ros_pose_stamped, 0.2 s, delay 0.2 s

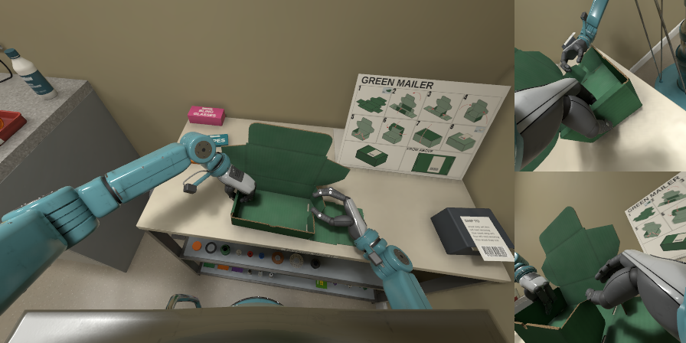R 394 -166 76, 31 93 -18, 92 -25 31, 28, tips 22 31 123, 21 72 126, 6 75 125. L 427 46 48, 1 5 -100, 16 99 5, 5, tips 15 -28 124, 18 -48 120, 6 -49 65. Base. Head 0 54. Camera 117 -1 624, 58 0 -81, 0 -100 0
right_pose: {position: {x: 0.3938, y: -0.1656, z: 0.0761}, orientation: {x: -0.543, y: -0.542, z: -0.574, w: 0.287}}
right_gripper: {position: 0.0279}
right_thumb: {thumb_x: 0.0222, thumb_y: 0.0309, thumb_z: 0.1227}
right_index: {index_x: 0.0208, index_y: 0.0725, index_z: 0.1256}
right_middle: {middle_x: 0.0061, middle_y: 0.0752, middle_z: 0.1250}
left_pose: {position: {x: 0.4268, y: 0.0464, z: 0.0475}, orientation: {x: 0.079, y: 0.997, z: 0.024, w: 0.003}}
left_gripper: {position: 0.0052}
left_thumb: {thumb_x: 0.0150, thumb_y: -0.0285, thumb_z: 0.1244}
left_index: {index_x: 0.0181, index_y: -0.0482, index_z: 0.1199}
left_middle: {middle_x: 0.0064, middle_y: -0.0491, middle_z: 0.0653}
base: {forward: 0.0000, left: 0.0000, turn_left: 0.000}
head: {pan: -0.001, tilt: 0.950}

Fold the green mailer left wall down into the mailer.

right_pose: {position: {x: 0.3921, y: -0.1648, z: 0.0678}, orientation: {x: -0.548, y: -0.542, z: -0.568, w: 0.290}}
right_gripper: {position: 0.0359}
right_thumb: {thumb_x: 0.0149, thumb_y: 0.0221, thumb_z: 0.1243}
right_index: {index_x: 0.0207, index_y: 0.0724, index_z: 0.1256}
right_middle: {middle_x: 0.0045, middle_y: 0.0731, middle_z: 0.1245}
left_pose: {position: {x: 0.4286, y: 0.0469, z: 0.0330}, orientation: {x: 0.076, y: 0.997, z: 0.015, w: 0.001}}
left_gripper: {position: 0.0000}
left_thumb: {thumb_x: 0.0179, thumb_y: -0.0547, thumb_z: 0.1149}
left_index: {index_x: 0.0190, index_y: -0.0430, index_z: 0.1172}
left_middle: {middle_x: 0.0064, middle_y: -0.0470, middle_z: 0.0653}
base: {forward: -0.0001, left: 0.0002, turn_left: 0.000}
